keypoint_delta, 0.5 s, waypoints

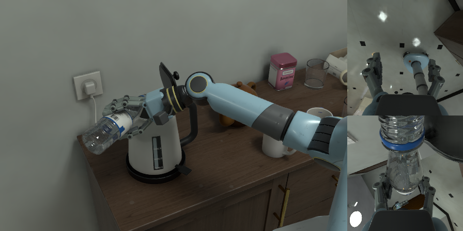R -161 604 788, -93 36 -8, 37 90 -21, 61. L -440 596 229, 0 100 0, 45 0 89, 104. Camera 849, -2 59 80, 100 3 0

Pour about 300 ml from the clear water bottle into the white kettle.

R501498501501502499496494498 L500500500
